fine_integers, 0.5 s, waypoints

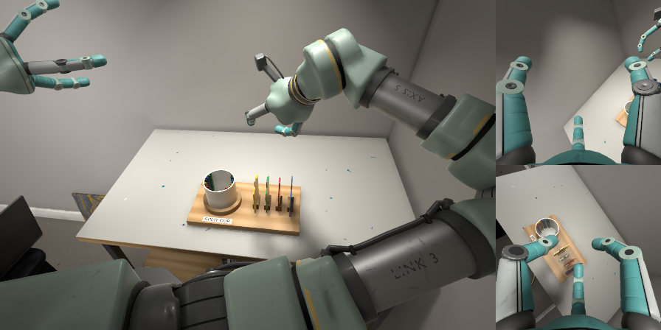R 438 -375 352, 66 23 -71, 22 -97 -11, 56, tips 0 -43 147, 28 16 147, -28 16 147. L 486 -26 527, 61 -79 -7, -79 -61 -3, 142, tips 0 82 147, 71 -41 147, -71 -41 147. Camera -64 -255 672, 74 -9 -66, -18 -98 -6
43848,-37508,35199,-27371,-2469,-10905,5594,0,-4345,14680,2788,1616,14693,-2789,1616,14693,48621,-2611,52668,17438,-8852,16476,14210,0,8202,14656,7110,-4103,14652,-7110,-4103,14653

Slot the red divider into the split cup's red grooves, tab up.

44180,-39090,28757,-29242,686,-6135,2503,0,-2792,14582,1784,1004,14494,-1786,1003,14493,48627,-2623,52664,17448,-8835,16488,14210,0,8202,14656,7111,-4104,14652,-7111,-4104,14652
